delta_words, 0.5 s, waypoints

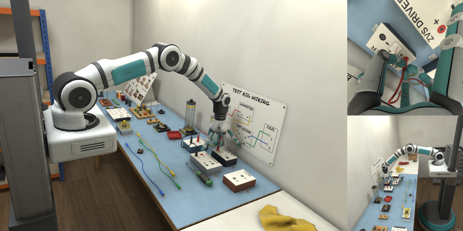R 276 593 1131, 7 100 -5, -35 7 93, 10, tips 0 -11 133, 113 -37 129, 7 10 133, -9 13 133, -105 -37 135. Base. Camera 665, 2 36 93, 100 -7 0

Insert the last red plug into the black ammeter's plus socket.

R right 1 up 1 away 1 ccw 1 close 10t500513491i496502504m493490492r507490492l496502497 B500500500
